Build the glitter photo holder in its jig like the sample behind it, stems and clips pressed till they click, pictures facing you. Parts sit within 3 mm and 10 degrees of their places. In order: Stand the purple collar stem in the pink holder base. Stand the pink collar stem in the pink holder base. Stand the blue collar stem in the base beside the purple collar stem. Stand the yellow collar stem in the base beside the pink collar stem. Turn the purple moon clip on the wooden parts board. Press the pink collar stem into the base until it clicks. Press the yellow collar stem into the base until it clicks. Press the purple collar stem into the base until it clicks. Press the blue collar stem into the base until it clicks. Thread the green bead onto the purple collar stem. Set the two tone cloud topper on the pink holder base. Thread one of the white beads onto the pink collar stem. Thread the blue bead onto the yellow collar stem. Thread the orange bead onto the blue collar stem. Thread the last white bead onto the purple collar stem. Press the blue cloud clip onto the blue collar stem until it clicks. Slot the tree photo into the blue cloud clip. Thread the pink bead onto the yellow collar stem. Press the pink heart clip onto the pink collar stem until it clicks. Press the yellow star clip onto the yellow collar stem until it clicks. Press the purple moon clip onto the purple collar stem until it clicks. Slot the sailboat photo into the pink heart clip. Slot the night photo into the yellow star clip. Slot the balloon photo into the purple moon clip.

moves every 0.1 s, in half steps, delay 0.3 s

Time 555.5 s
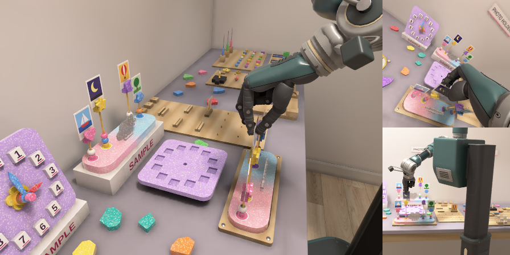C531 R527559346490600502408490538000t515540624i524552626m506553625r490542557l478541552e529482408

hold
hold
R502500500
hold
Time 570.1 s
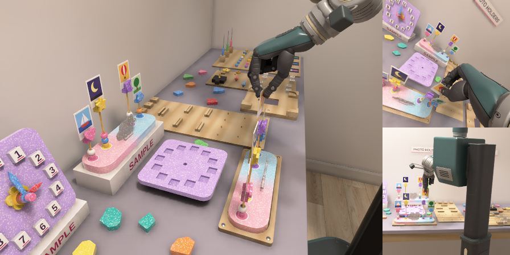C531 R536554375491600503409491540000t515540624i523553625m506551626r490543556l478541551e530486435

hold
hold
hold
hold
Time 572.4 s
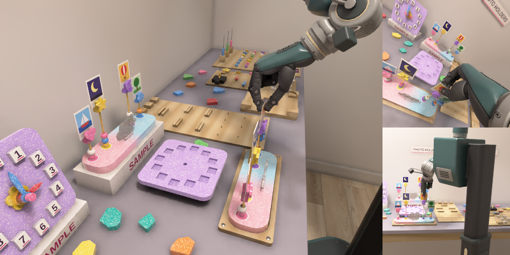C531 R537561373491600502407491535000t514540624i523553625m506551625r490543556l478541551e529486431

Rt500498500i500503500m500503500
Rt500494500i500506500m500507500r500499501l500499501
Rt500495500m500507500r500497503
Rt501497500r500498506l501498505
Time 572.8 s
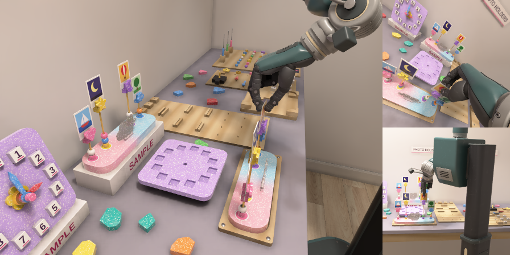C531 R537561373492600502407491535000t514538625i524554625m506553626r490543556l478541551e529486431

Rl501499504
Ri500501500r500500503
Rr500500502l500500502
Rr500500502
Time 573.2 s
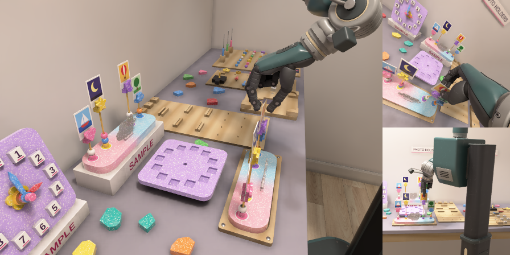C531 R537561373491600502407491535012t514533624i524560625m506560625r490540559l478540553e529486431

Rr500500502l500500502
Rr500500502
Rt500497500i500503500m500503500r500500502l501500502
R502494500t500492500i500509500m500509500
R504486499t500486500i500514500m500514500r500500501
R504476499t500485500i500515500m500515500l500500501
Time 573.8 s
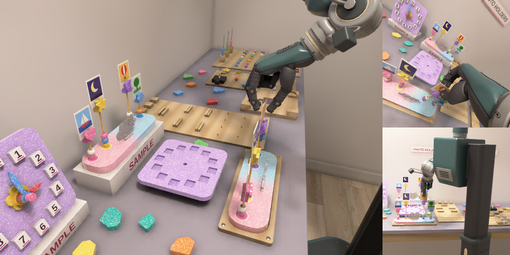C531 R537561373491600502407491535013t515533624i524561625m506561625r490540565l478539558e529486431

R502468502500498500500t500489500e504474511
R500456514499490496500e512460543
R501446528497484492500e523452573
R501450538497482492500
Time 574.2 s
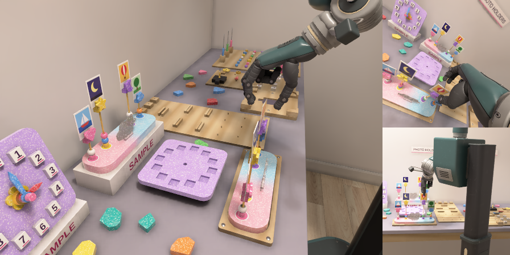C531 R537557373491600502407491535043t515518625i524576625m506576625r490540566l479539559e529485432

R501462538499482492500
R499476531499486494500
R500486520499490496500
R502496512499492496500
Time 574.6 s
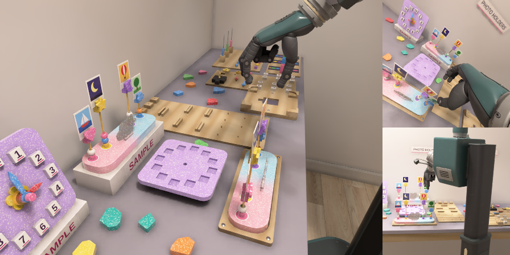C531 R537548379496600500403496524050t515515625i524579625m506579625r490540566l478539560e533476444

R501504506
hold
R502502500
hold
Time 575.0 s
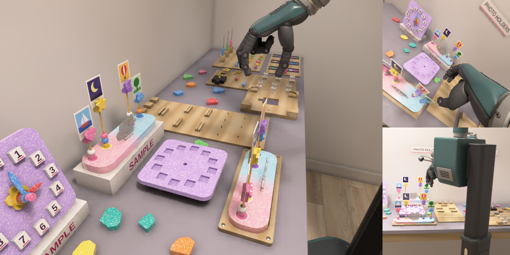C531 R536545384500600499402500517050t515514625i524579625m506579625r490540566l478539560e538474456

hold
hold
R504500499500498500500
hold
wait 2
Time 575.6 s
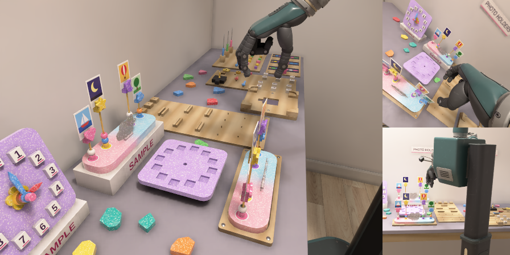C531 R536546384500600499401500517050t515514625i524579625m506579625r490540566l478539560e539474457

hold
hold
hold
hold
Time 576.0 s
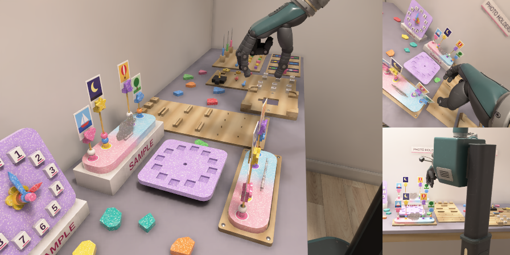C531 R536546384500600499401500516050t515514625i524579625m506579625r490540566l478539560e539474457

hold
hold
hold
hold
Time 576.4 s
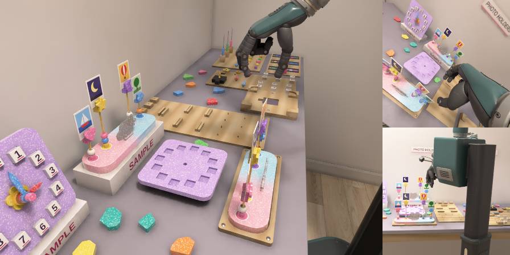C531 R536546384500600499401500516050t515514625i524579625m506579625r490540566l478539560e539474457

done
